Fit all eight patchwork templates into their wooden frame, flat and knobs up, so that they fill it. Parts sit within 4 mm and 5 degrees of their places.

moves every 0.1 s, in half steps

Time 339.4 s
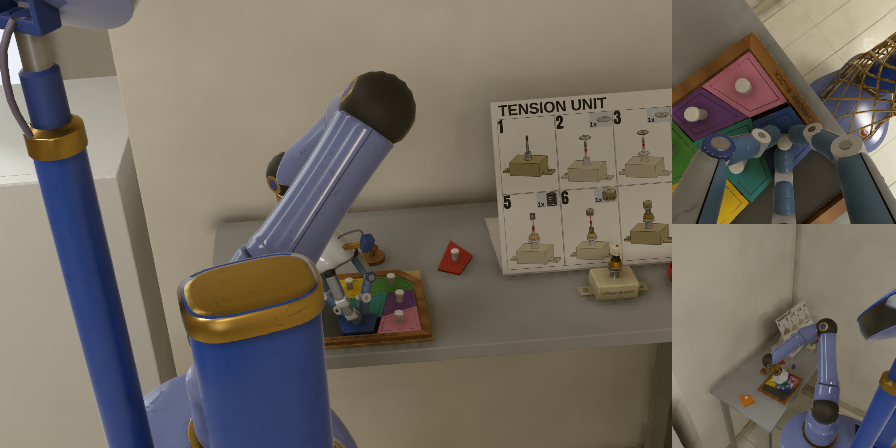C532 R490741569535591476413521455010t500488646i511507646m488507646e503633530

R500504500
R500506500m505498498
R500504500
R507502500500502500500
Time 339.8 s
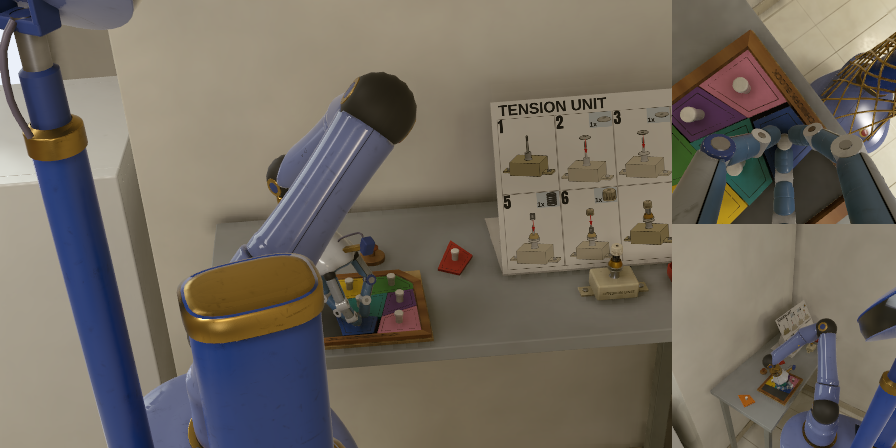C532 R490742569535591476413521455010t500488646i511507646m488507646e503634530

R512500500
R510502501
hold
hold
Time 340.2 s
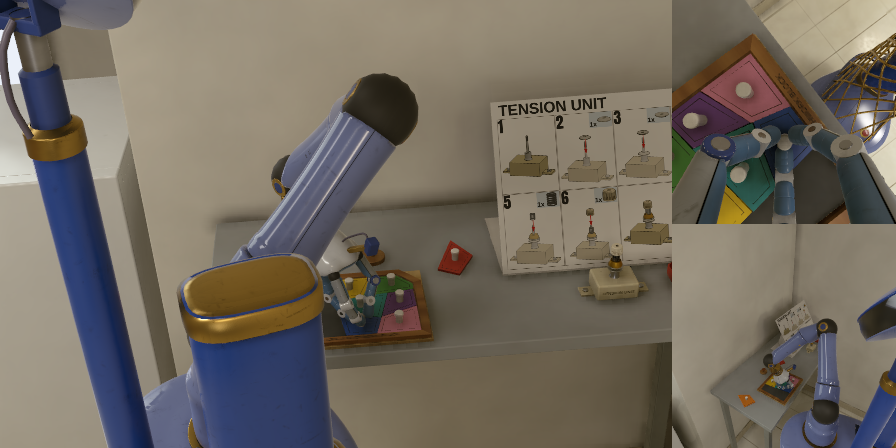C532 R492742569535591476413521455010t500488646i511507646m488507646e503634530

hold
Rt500503498i496497497m504498498
Rt500501499i498499499m501499499
Rt500499500i501500500m499500500
Rt500499500i501501500m499501500
Rt500498500i502501500m498501500
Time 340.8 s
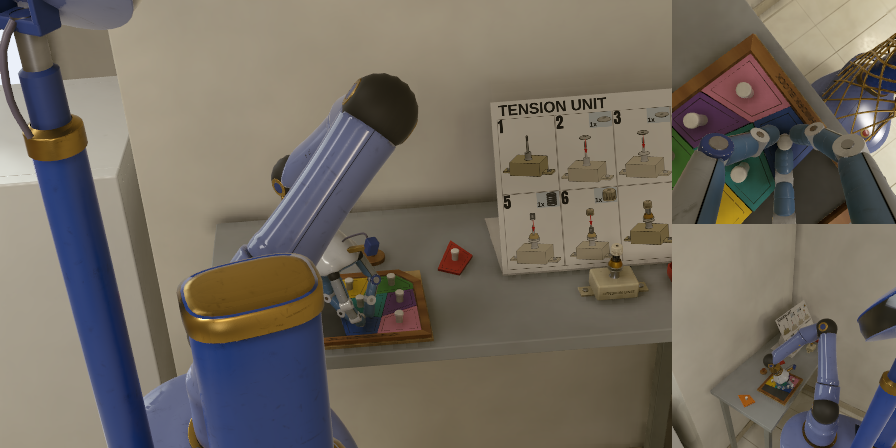C532 R492742569535591476413521455014t500486646i513508646m486508646e503634530

Rt500497500i502501500m498501500
Rt500497500i503501500m497502500
Rt500497500m498501500
R500498500i502501500
R500488500e503498493
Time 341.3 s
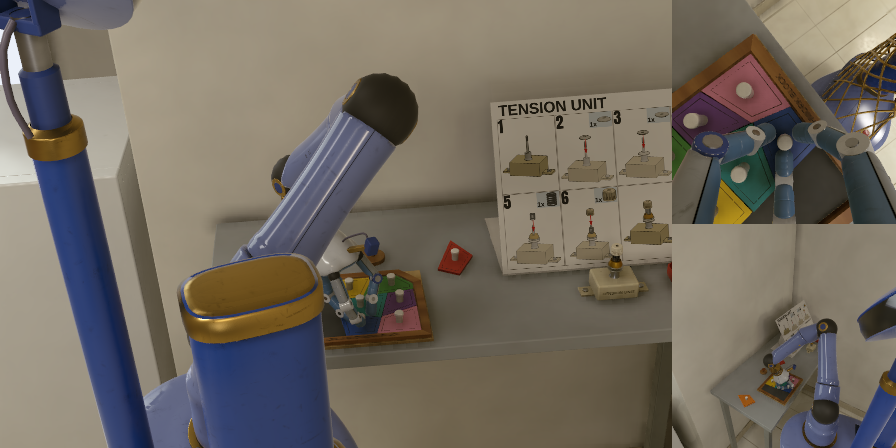C532 R492742569535591476413521455020t500482646i516509646m484510646e503634530

R501478502t500496500i503502500m497501500
R517468516500502500500t500495500i504503500m496502500
R533464534
R550468554499504498500
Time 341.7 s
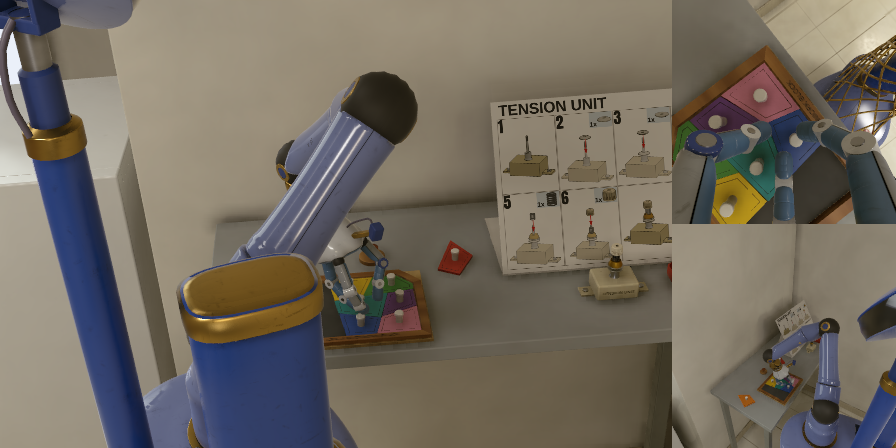C532 R495736572534591476413521456029t500478646i519511646m481511646e503632528

R561476566499504498500e515524521
R568482573499504498500e519534528
R571486574499504498500e516538534
R570490576500504496500e512540542
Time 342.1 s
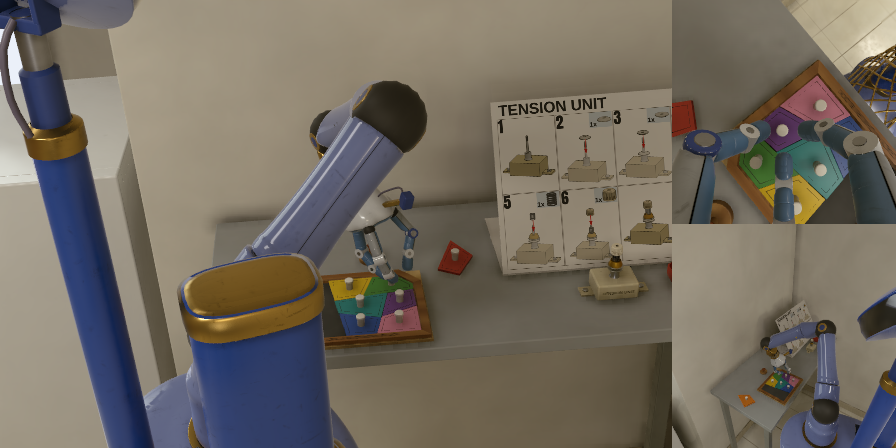C532 R507732584534590473411521459030t500477646i520512646m480511646e507639533

R570494576500504496500e509542546
R570496576500504496500e504546549
R570500576501504497500e502552553
R569506578502504496500e498558558
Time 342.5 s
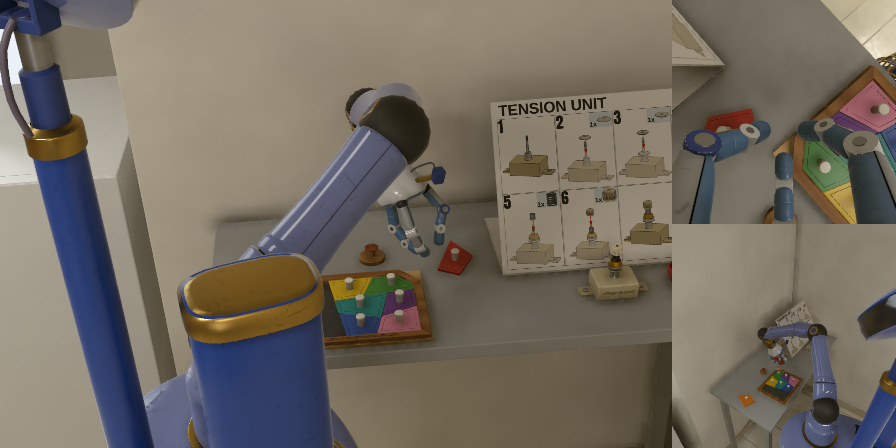C532 R523731602533590471410521462030t500477646i520512646m480511646e508649543

R567512574502504496500
R553518559
R536522539500500496500
R519516519
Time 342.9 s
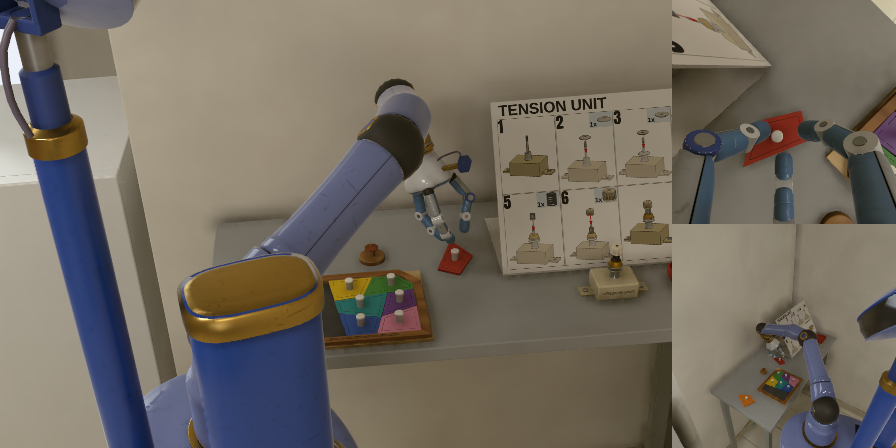C532 R535734614533589469409522465030t500477646i520512646m480511646e506660554

hold
hold
R500500500502500499500
R498504501
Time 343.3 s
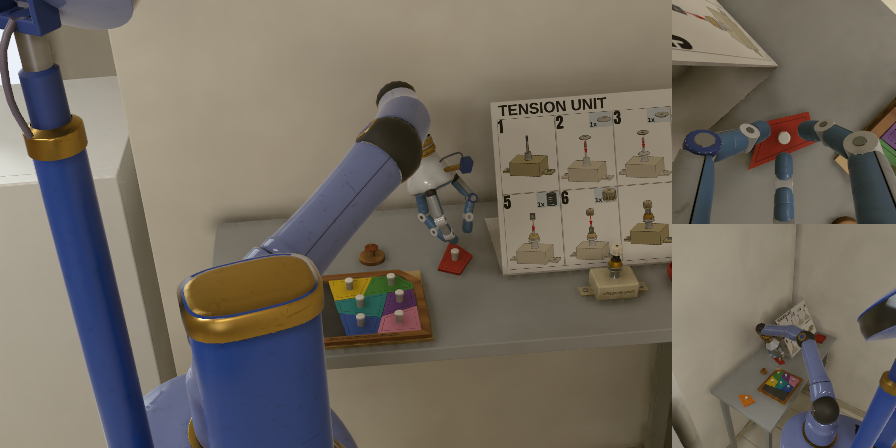C532 R535735614535589470409523465030t500477646i520512646m480511646e506661554

R498516501
R498530501503500501500
R498536501
R500534500t500501500i499499500m502499500
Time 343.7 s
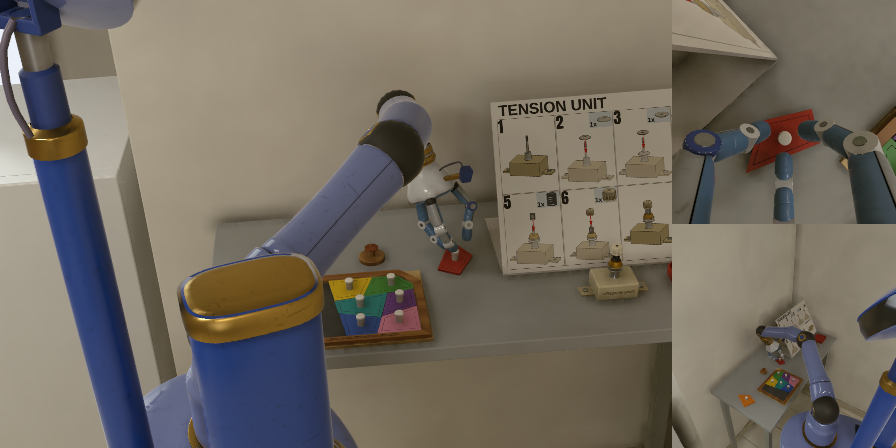C532 R535740615534589471409523465030t500477646i520512646m480511646e507663555

R498526501i498498499m503498499
R500516500t500504499i494496498m507496498
R500506500t500499500i501500500m501500500
Rt500502499i497498499m503499499
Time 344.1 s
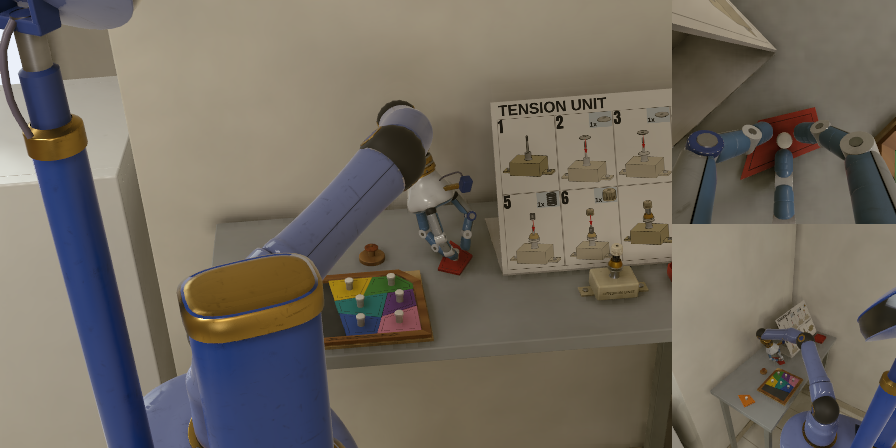C532 R535744615534589471409523465023t500479646i517510645m484509645e507665555

Rt500504499i496497498m504498498
Rt500504499i496497499m503498499
Ri497498499m503498499
Rt500498502i503502503m497502503
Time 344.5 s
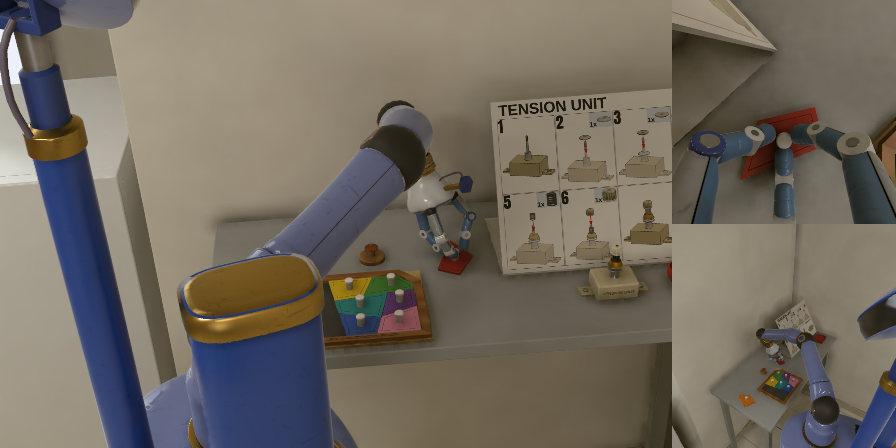C532 R535744615534589471409524465015t500482645i513507644m488507644e507665555

Rt500501502i500501503m500500503
Ri499500502
Rt500504500i496498500m504498500
Rt500505500i496498500
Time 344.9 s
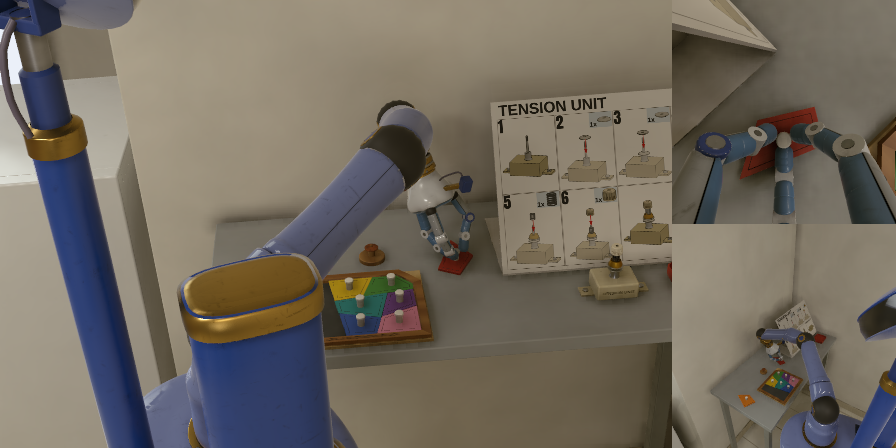C532 R535744615534589471409524465013t500484646i513508647m488507647e507665555

Rt500502500i497498499m503498499
Rt500504497i494496496m507496496
Rt500504497i493496496
R500496500t500506498m507496497
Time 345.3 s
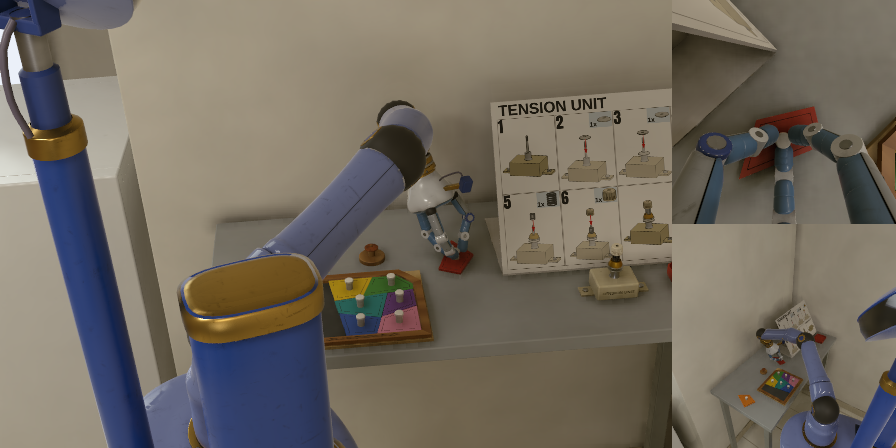C532 R535744615534589471409524465010t500485646i511507646m490506646e507665555

R500490500
R500482500t500505498m507496497
R500470500i494496497
R500472500
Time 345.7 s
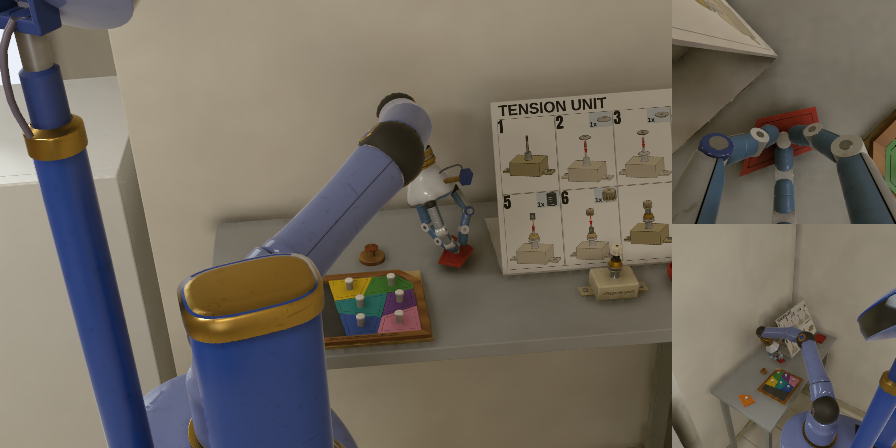C532 R535739615535589471409524465010t500486646i511507646m490506647e507663555

R500484500
hold
hold
hold
R493492497500490500500
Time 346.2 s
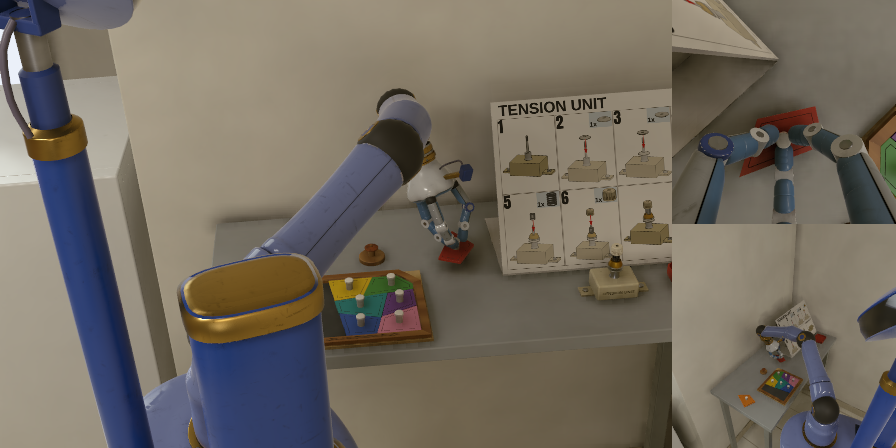C532 R535738615534589471409524465010t500486646i511507646m490506647e507662554

R487484494500480500500
R481482488500470500500
R478486488498464501500e511466465
R477490489498460501500
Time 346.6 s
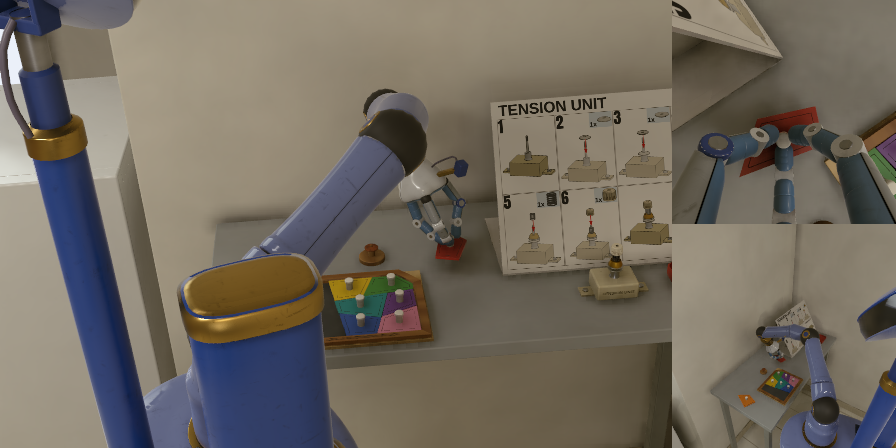C532 R532735613540589478418524448010t500486646i511507646m490506647e508655549

R478492488501460502500
R478492488501462502500
R477492486499462503500
R477494489498460501500
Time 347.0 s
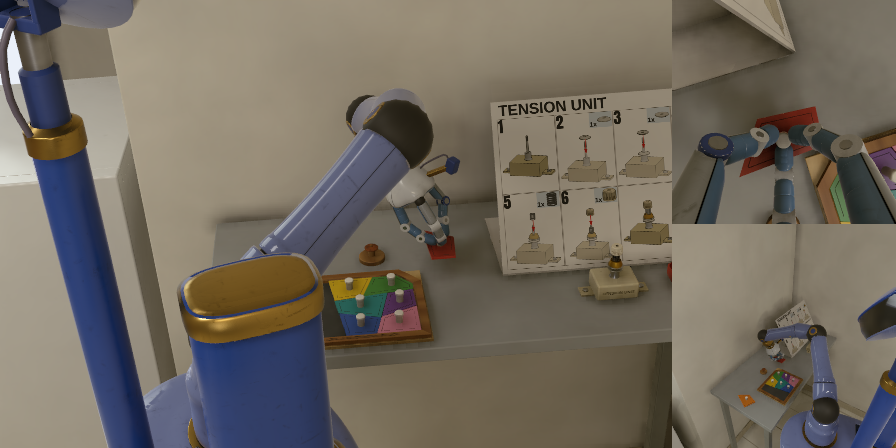C532 R528734612544589489434524429010t500486646i511507646m490506647e509649542

R477494489498460501500
R477496489499460503500e509480461
R478496488501460502500e511484460
R478496488501460502500
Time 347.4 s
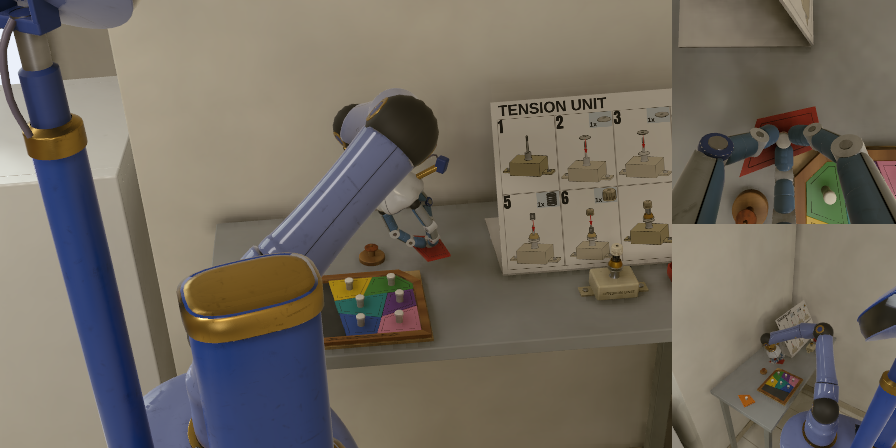C532 R523733610544589504460523411010t500486646i511507646m490506647e510644534

R478496488499462503500
R478496488499462503500
R478496488498460501500
R478498488498460501500
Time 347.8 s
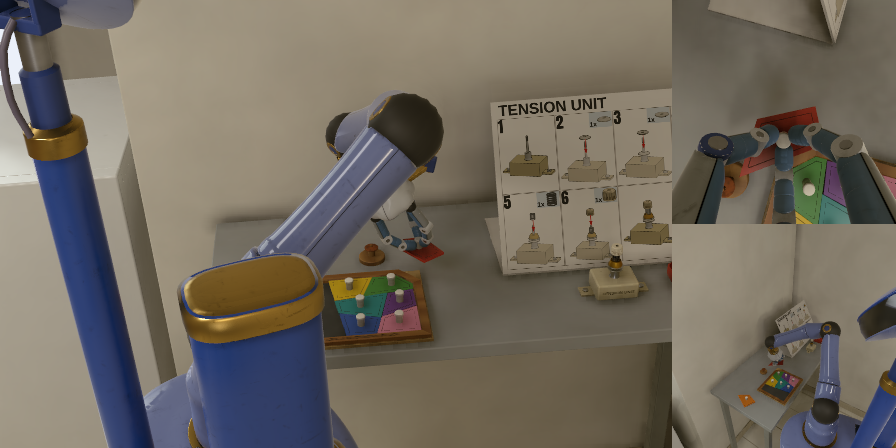C532 R518732607541590516487523404010t500486646i511507646m490506647e511640527

R478498488499460503500e512494462
R478498488501460502500e513496459
R478498488501460502500e511498460
R479498489499460503500e510498463
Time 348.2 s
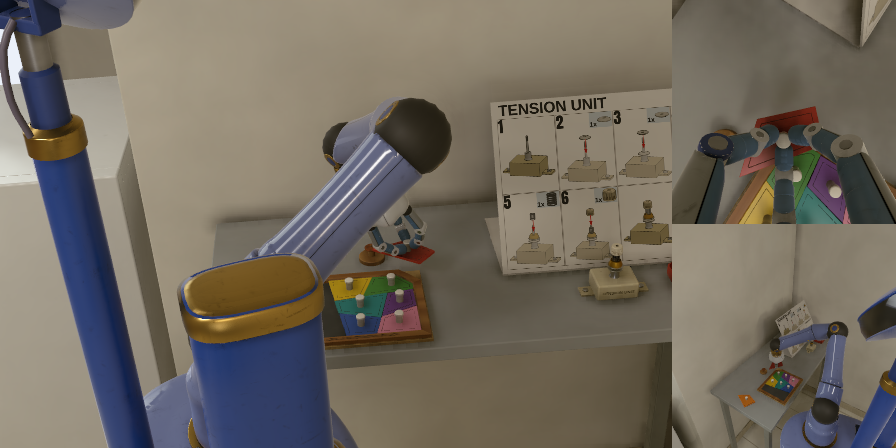C532 R514732606536590526512523403010t500486646i511507646m490506647e513639519

R479498489499460503500e511500465
R479498489499460503500e513504464
R479498489500460500500e513508464
R478498490500460500500
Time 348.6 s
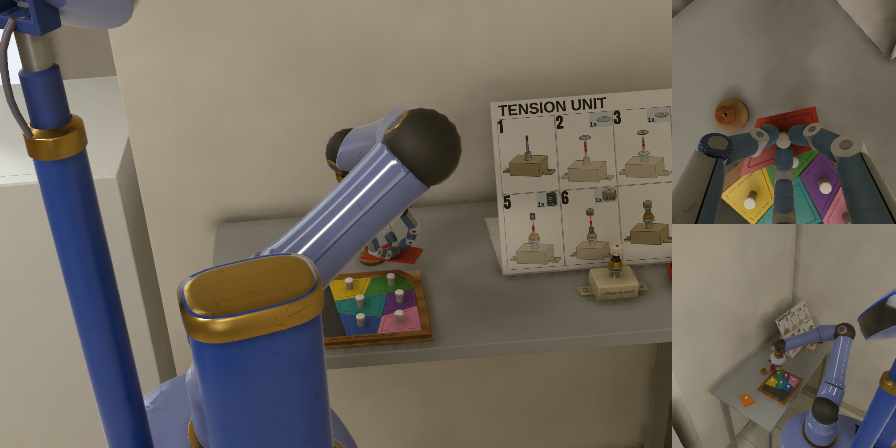C532 R509731604526590534539523411010t500486646i511507646m490506646e516639512

R478500490499460503500
R479500489499460503500
R479498489499460503500
R479500489498460501500
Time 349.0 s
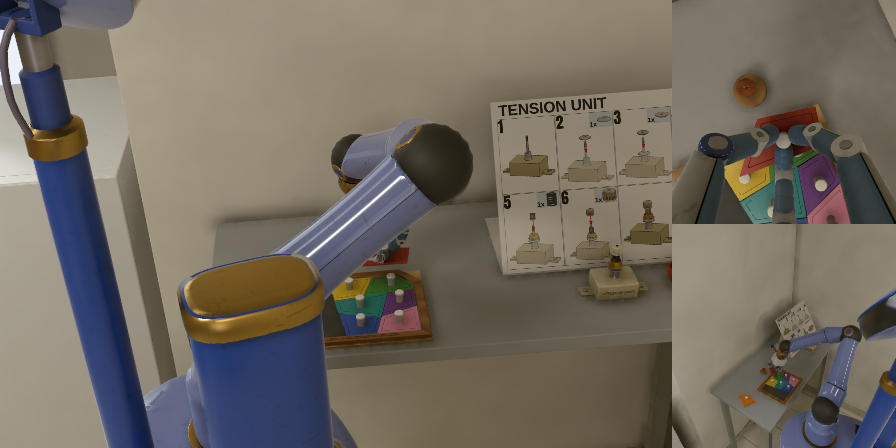C532 R504731601514590541565523428010t500486646i511507646m490506647e518641505

R478500490498460501500
R480500491500460500500e524530474
R479500489501460502500
R479500489499460503500
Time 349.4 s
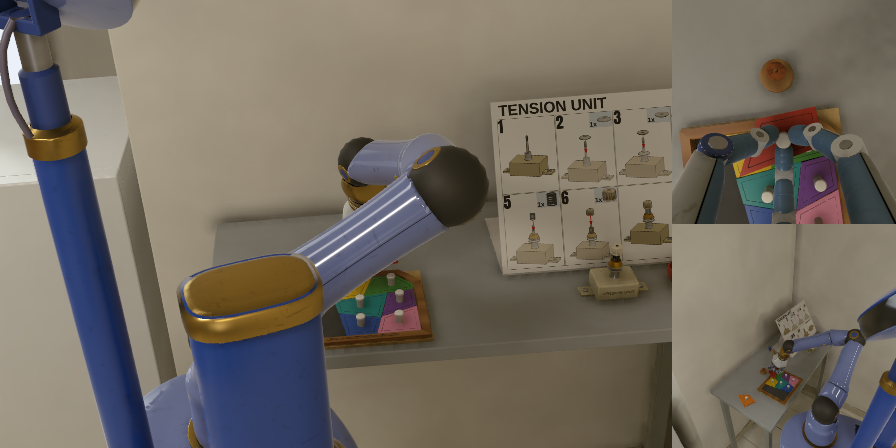C532 R499731599502590543583522449010t500486646i511507646m490506646e523647500

R479500492498460501500i495495498m508496496
R479500492500460500500
R479500492500460500500
R479500489498460501500i493496497m507496496
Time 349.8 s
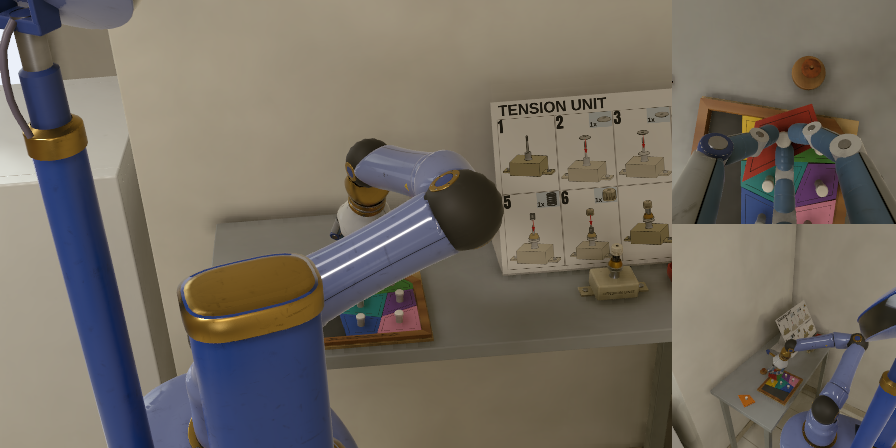C532 R494731597490591541594522475010t500486646i512506647m491506646e526653497

R479500492498460501500
R479500492498460501500
R479502492500460500500
R479502492500460500500
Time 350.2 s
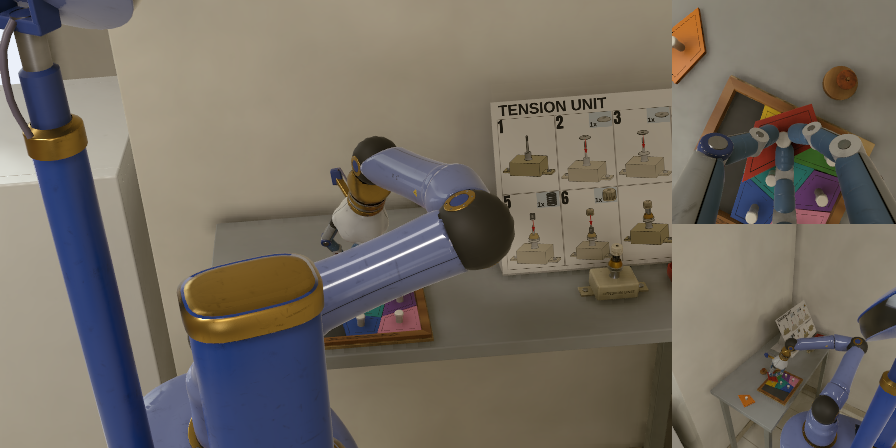C532 R490731595480591537598522500010t500486646i512506647m491506646e530660497

R480502491500460500500
R480502491498460501500
R479502492498460501500i493497496m506495496
R477502493500460500500
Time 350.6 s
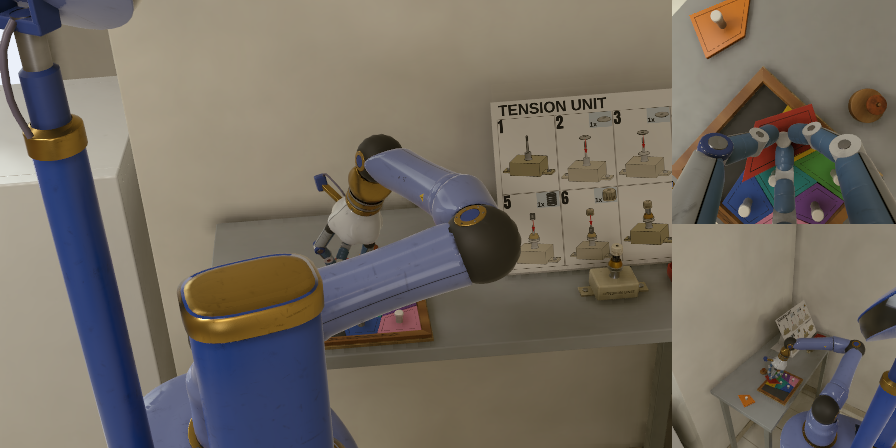C532 R485731593470591529594522528010t500486646i512506647m491506646e532667500

R479502492500460500500e507530524
R479504492500460500500e507532526
R480506494500460500500
R479508492500460500500
